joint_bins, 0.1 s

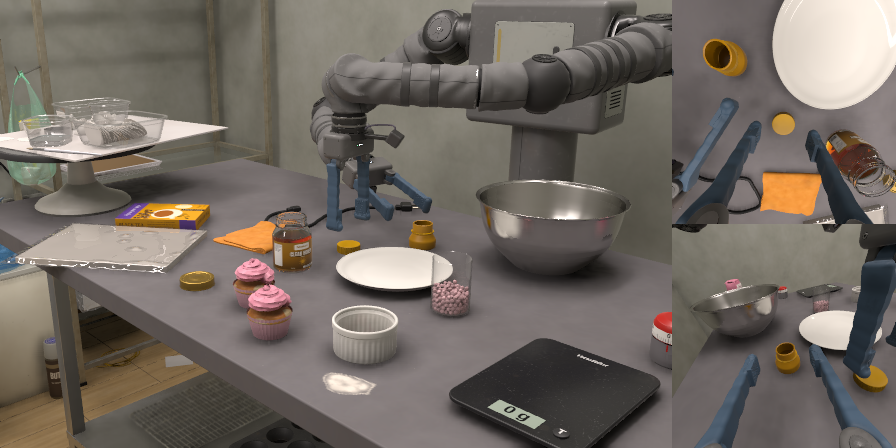R joints 23 55 -46 117 -82 34 -66, 465 -72 67, 29 91 -30, 95 -31 0, 78. L joints 81 -9 -82 51 -140 112 114, 591 -115 68, 0 0 -100, 100 2 0, 70. Camera 1610 691 463, -74 -61 -30, -63 77 0

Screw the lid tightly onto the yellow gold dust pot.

130 124 125 124 125 128 129 160 126 127 128 126 128 126 128 145
